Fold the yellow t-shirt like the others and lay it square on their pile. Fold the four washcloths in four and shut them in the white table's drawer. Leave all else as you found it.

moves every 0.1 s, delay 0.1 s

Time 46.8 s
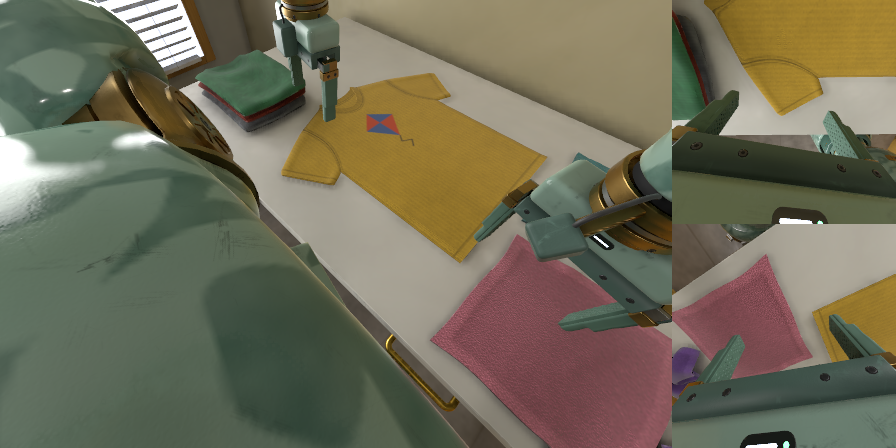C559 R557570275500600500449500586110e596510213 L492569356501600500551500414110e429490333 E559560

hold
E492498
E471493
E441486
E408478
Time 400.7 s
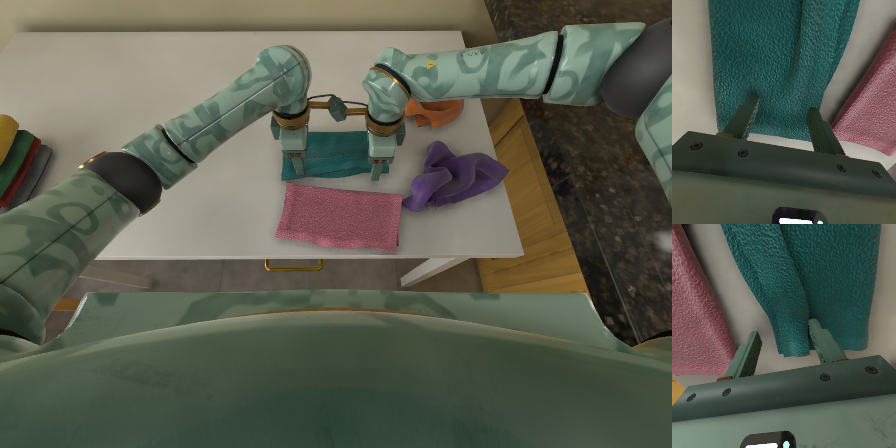C568 R526625336501600499501501600062e586544308 L482626340500600499499499400062e427579295 E500569

R501494501499500501500
R501490502
R501488503501500500500
R501489503
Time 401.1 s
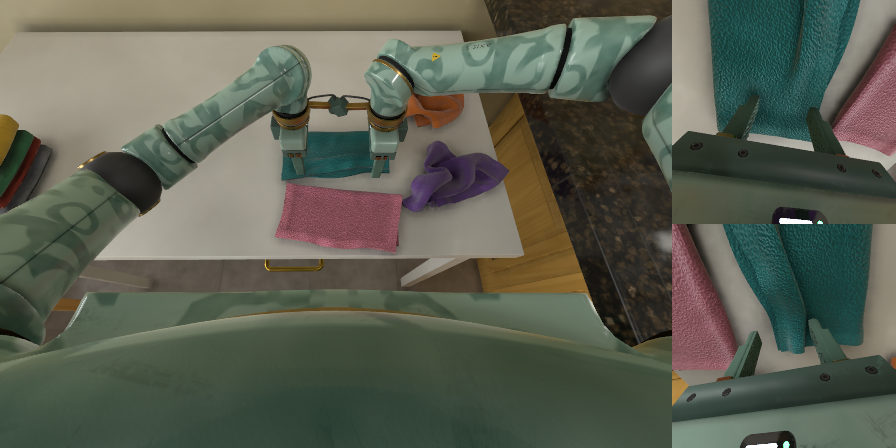C568 R526622337500600499501501600062e587542308 L482626340500600499499499400062e427579295 E500569

R501492502
hold
hold
hold
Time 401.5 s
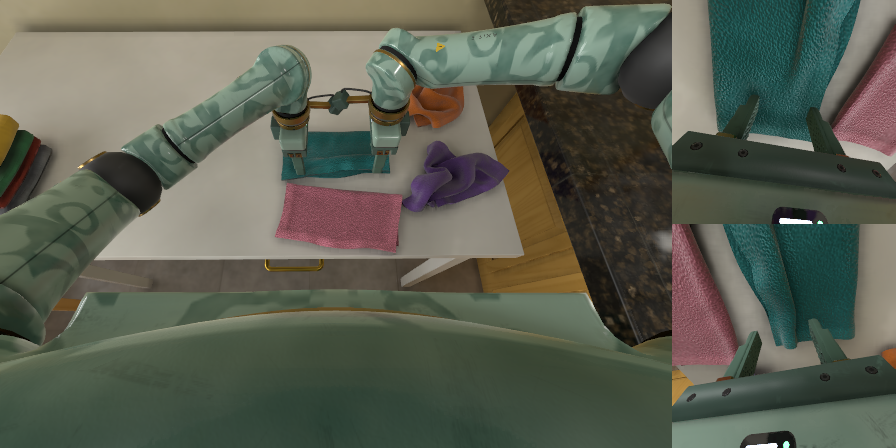C568 R526620338500600499501501600062e587541308 L482626340500600499499499400062e427579295 E500569

R501500504501501500467
R502501508
R502504509501500500500
R501508507502500500500
R501509504
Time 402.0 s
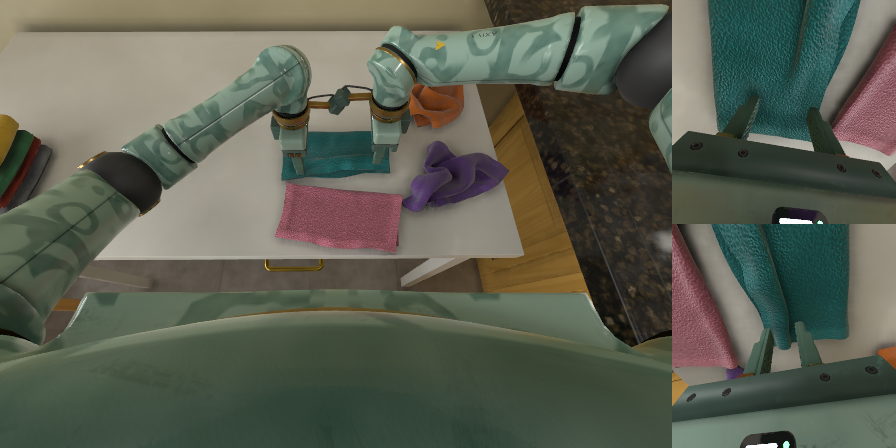C568 R527621341500600501502499600029e587542308 L482626340500600499499499400062e427579295 E500569

R500508501
R500505500
hold
hold
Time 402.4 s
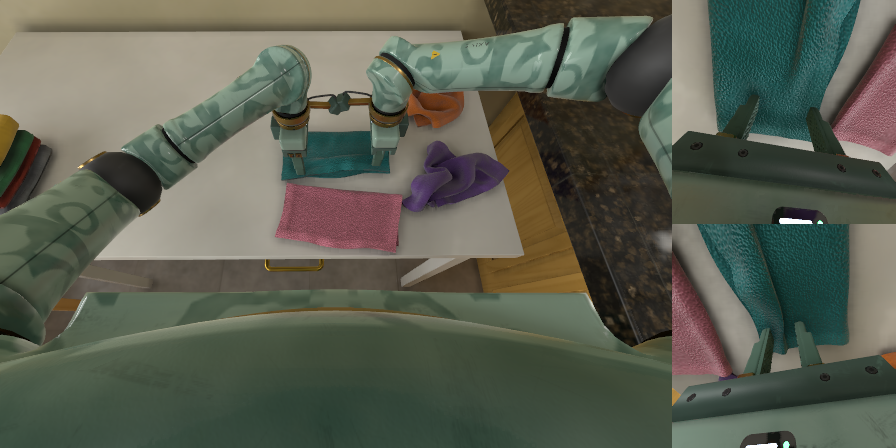C568 R527624341500600502502498600029e586543308 L482626340500600499499499400062e427579295 E500569

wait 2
R500501500
R500502500
R500502499
R500502499
R500502500
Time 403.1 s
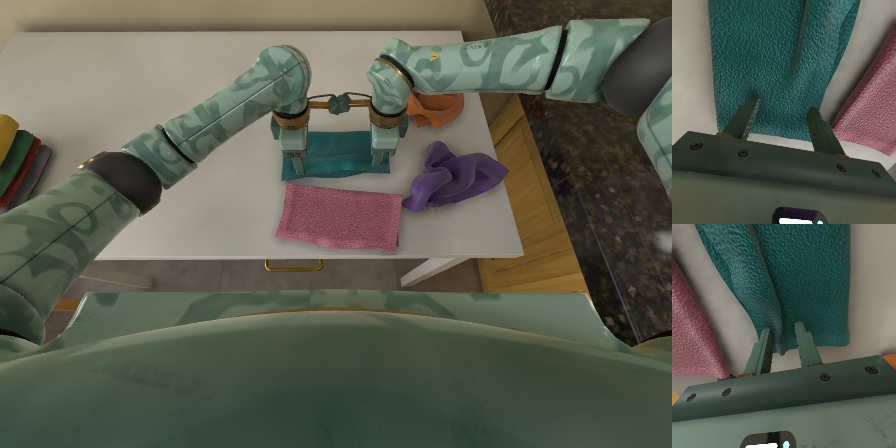C568 R527625341500600502502498600029e586544308 L482626340500600499499499400062e427579295 E500569

R500503500
hold
R500502500
hold
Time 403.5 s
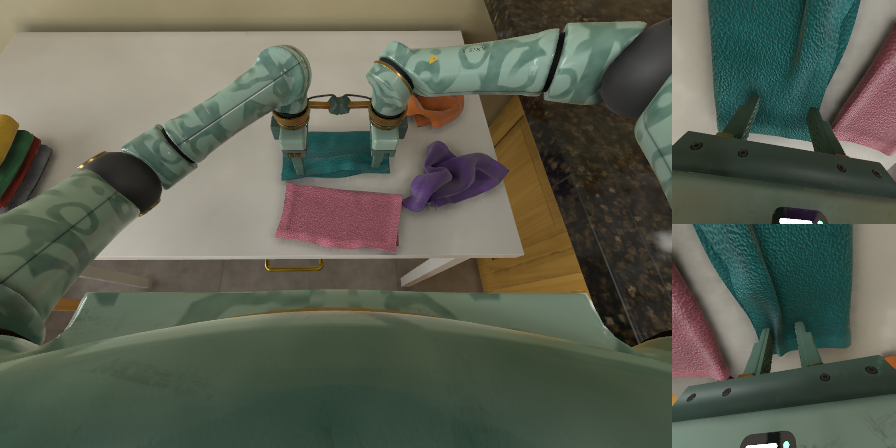C568 R527625342500600502502498600029e586544308 L482626340500600499499499400062e427579295 E500569

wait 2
R500501500500500500539
R500502499
R500502499
hold
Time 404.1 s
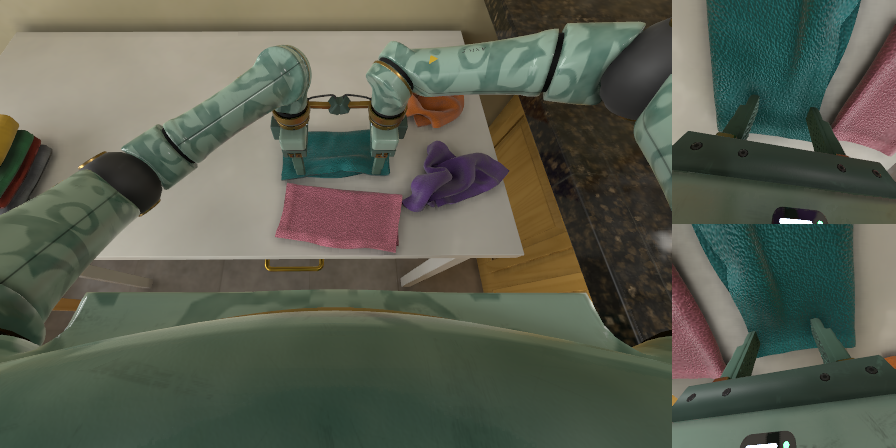C568 R527626342500600502502498600068e586544308 L482626340500600499499499400062e427579295 E500569

hold
hold
R500502500
hold
R500502499
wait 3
R500493499499499500500 L500492500
R502483499498499500500 L500482500501501500500
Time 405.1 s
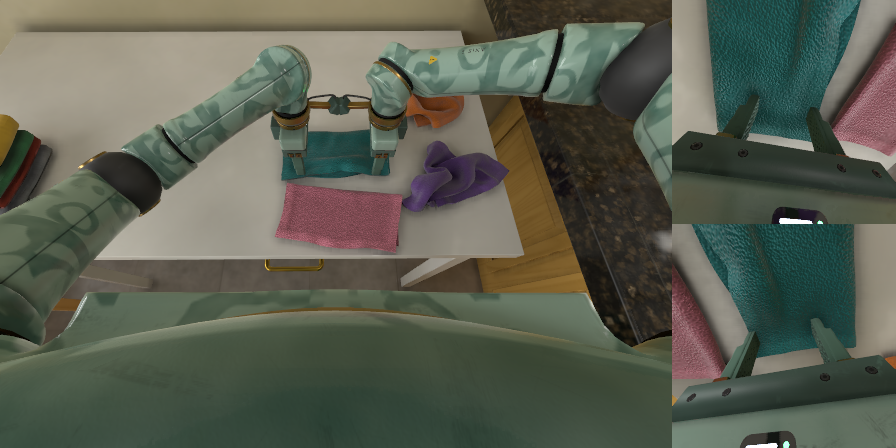C568 R527625341500600501501499600068e586544308 L482624340500600499499499400062e427578296 E500569

R507473500498499500500 L500474500
R513467500 L500470498
R521466502 L501471497
R526470503 L501475496
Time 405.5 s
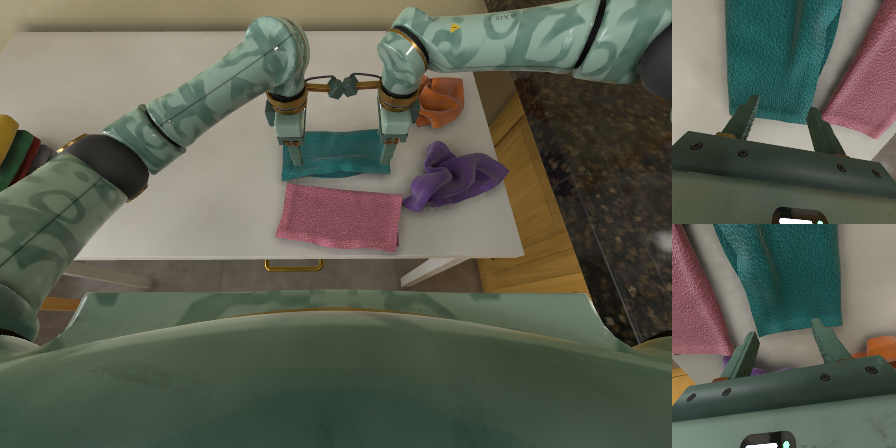C568 R532612342500600500500500600068e592536307 L482613340500600500498500400062e424572299 E500569

R529473503 L502477496
R530475503 L502477496
R532476504 L502477496
R533478505 L503478495500500499500
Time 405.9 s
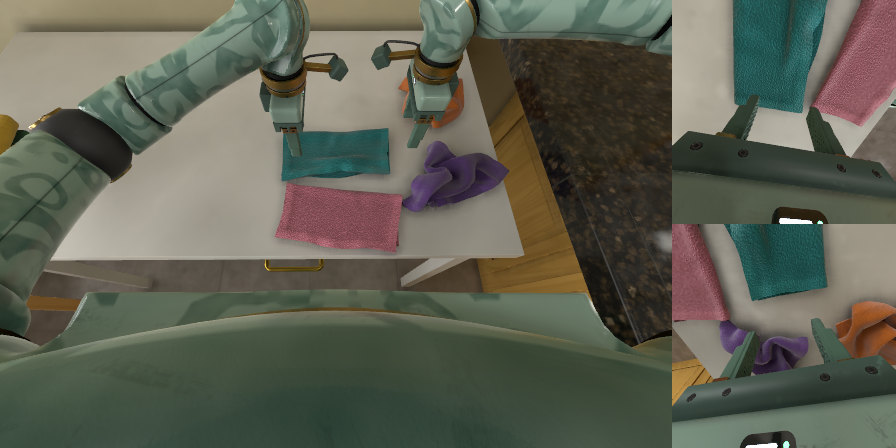C568 R545601343500600500500500600068e602528302 L483603338500600500499500400062e423564302 E500569

R534480506 L505479495e500488506
R535481508 L505480495500500500500e502488506
R536483508 L505481495
R535486508 L505483495
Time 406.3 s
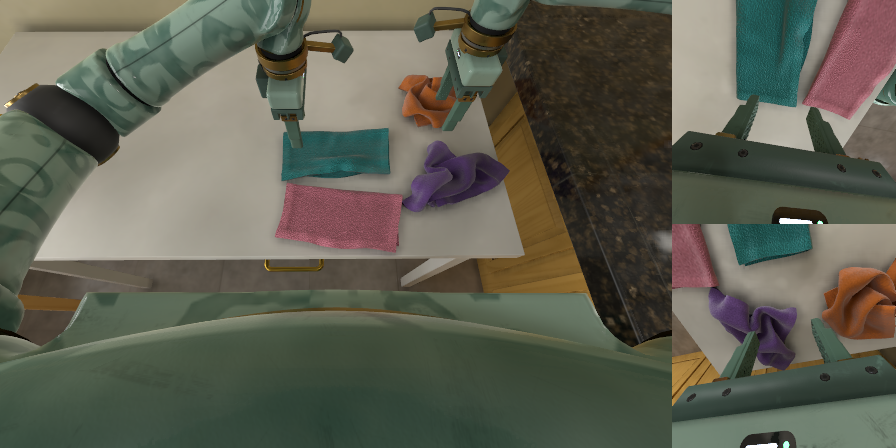C568 R560593346500600500500500600068e610524296 L485595336500600500499500400062e423559305 E500569

R528490507 L505487495
R519494505 L503492497
R510497503 L501496499
L500498499
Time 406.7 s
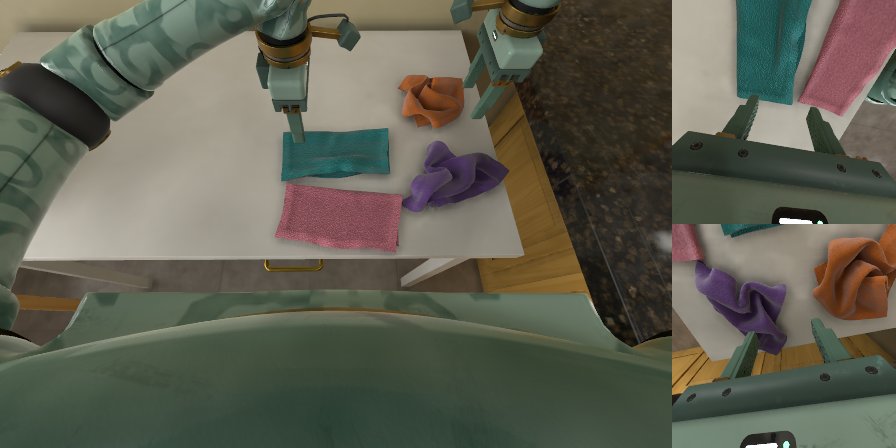C568 R569590349500600500500500600068e614522293 L486591335500600500499500400062e423555306 E500569

hold
hold
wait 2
R505502495500500499482
R511505490500500498500
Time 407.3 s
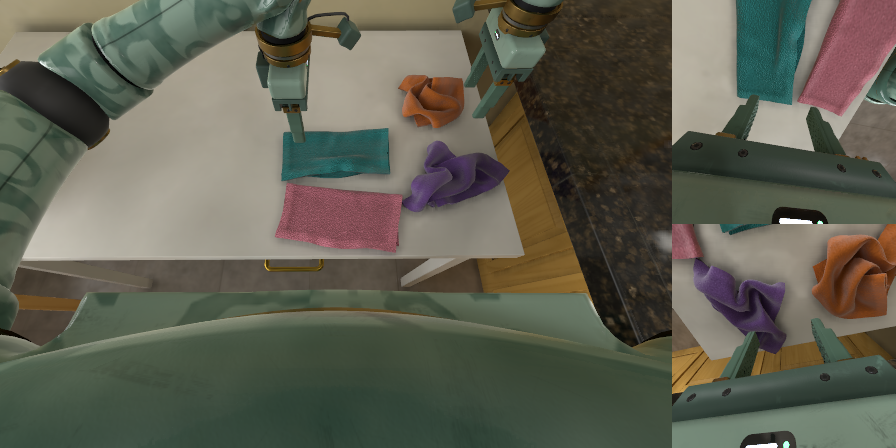C568 R569590349500600500500500600068e614522293 L486591334500600500499500400062e423555306 E500569

R518509486500500497500
R522512484500500497500
R522515483500500497500
R522517484500501496500
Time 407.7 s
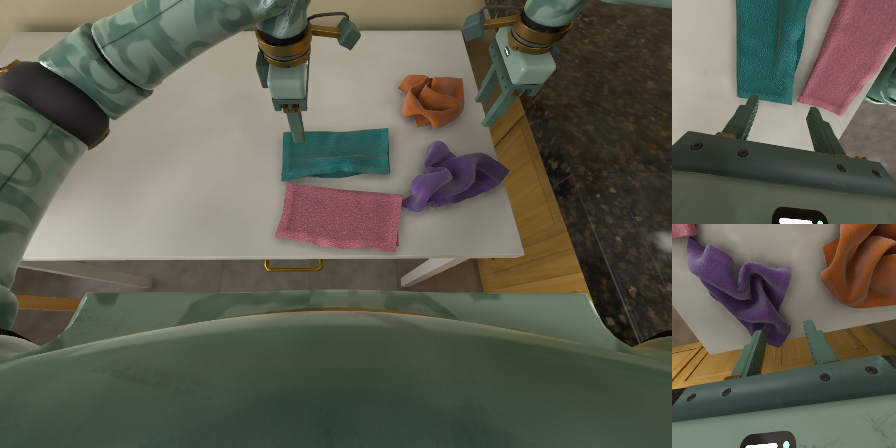C568 R577594343504600500500500600050e620524287 L486591334500600500499500400062e423555306 E500569

R521519485500501496500
R520520486500500496500
R519521487500500497500
R518523488500500497500
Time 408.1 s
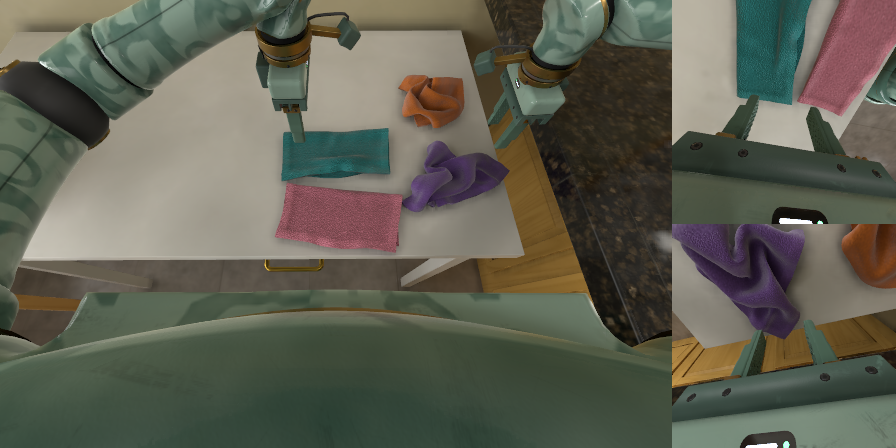C568 R586603337510600500501500600050e625527283 L486591334500600500499500400062e423555306 E500569

R516525490500500497500
R514526492
R511528495500500498500
R508528497
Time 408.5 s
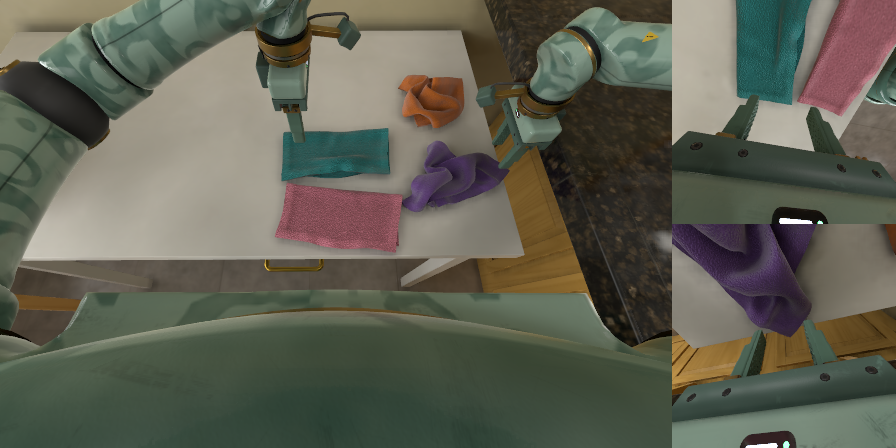C568 R593614333513599500501500600050e626532281 L486591334500600500499500400062e423555306 E500569

R505523498
R502516499
R500508500
R500502500
